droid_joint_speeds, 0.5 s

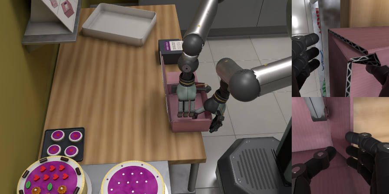R joints 89 -6 -106 65 -67 7 74, 550 117 926, 1 14 -99, 1 99 14, 14, tips 0 -16 144, 23 16 146, 0 16 146, -23 16 146. L joints 82 16 -121 109 -69 -40 2, 461 104 821, 39 12 -91, 92 -7 38, 66, tips 0 43 145, 23 -41 147, 0 -41 147, -23 -41 146. Torso joints 801. Base. Camera 736 1036 1992, -2 -69 -73, -100 5 -2

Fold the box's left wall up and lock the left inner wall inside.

[-0.03, -0.03, -0.02, -0.05, 0.02, 0.00, -0.02, 0.85, 0.000, 0.000, 0.000, 0.000, 0.000, 0.000, 0.000, 0.000, 0.000, 0.000, 0.000, 0.000, 0.00, 0.00, 0.00, 0.00, 0.00, 0.00, 0.00, 0.50, 0.000, 0.000, 0.000, 0.000, 0.000, 0.000, 0.000, 0.000, 0.000, 0.000, 0.000, 0.000, 0.000, 0.000, 0.000, 0.000]
